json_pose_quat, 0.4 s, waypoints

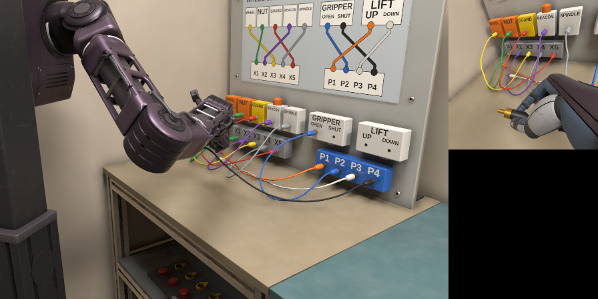R 311 -310 127, 30 70 -65, 86 -50 -14, 3, tips 13 28 104, 13 49 105, 5 38 53, -9 36 47, -18 35 43. Base. Camera -652 -627 408, 93 25 -28, 26 -97 1
{"arm": {"position": [0.311, -0.310, 0.127], "rotation": [0.261, -0.801, -0.428, -0.325], "gripper": 0.003, "thumb": [0.013, 0.028, 0.104], "index": [0.013, 0.049, 0.105], "middle": [0.005, 0.038, 0.053], "ring": [-0.009, 0.036, 0.047], "little": [-0.018, 0.035, 0.043]}, "base": [0.000, 0.000, 0.000]}

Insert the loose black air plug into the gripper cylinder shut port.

{"arm": {"position": [0.288, -0.382, 0.159], "rotation": [0.313, -0.850, -0.191, -0.379], "gripper": 0.000, "thumb": [0.017, 0.056, 0.091], "index": [0.019, 0.022, 0.090], "ring": [-0.009, 0.035, 0.047]}}
